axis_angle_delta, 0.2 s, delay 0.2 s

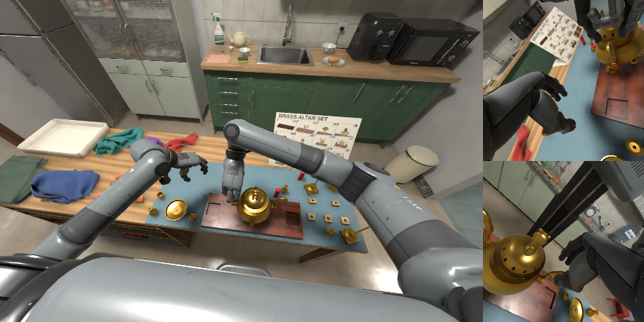R 383 64 240, -6 11 -99, -100 1 6, 32, tips 17 23 123, 26 72 125, 6 72 124, -13 40 65. L 454 233 214, 0 1 -100, -70 71 0, 52, tips 17 -12 123, 27 -81 125, 6 -81 125, -13 -40 66. Base. Camera 124 8 772, 60 7 -80, 11 -99 0

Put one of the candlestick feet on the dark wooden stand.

right position: -0.1 -1.0 7.7; rotation: -0.27 0.09 -0.96 10.7; gripper: 4.3; thumb: 0.0 -0.6 0.0; index: 0.1 0.5 0.0; middle: 0.0 0.5 0.0; ring: 0.0 0.0 0.1
left gripper: 5.2; thumb: 0.0 0.0 0.0; index: 0.0 0.0 0.0; middle: 0.0 0.0 0.0; ring: 0.0 0.0 -0.1
base: 0.0 0.0 0.0
